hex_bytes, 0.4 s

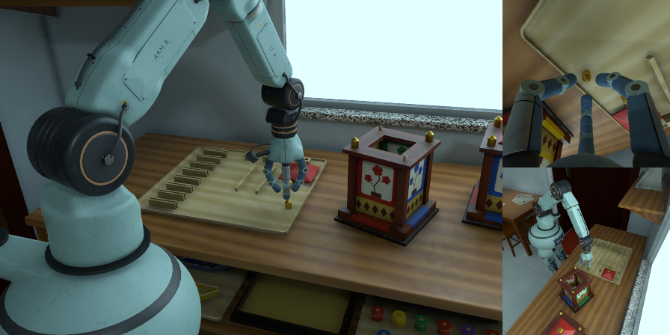R 50 598 1065, 0 100 0, 3 0 100, 31, tips 0 -24 146, 20 12 147, -20 12 147. Base. Camera 660, -3 45 89, 100 6 0

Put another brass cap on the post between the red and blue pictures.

7BA81F8ED7E37FD7FFC6E800800800800800800800800800800800800
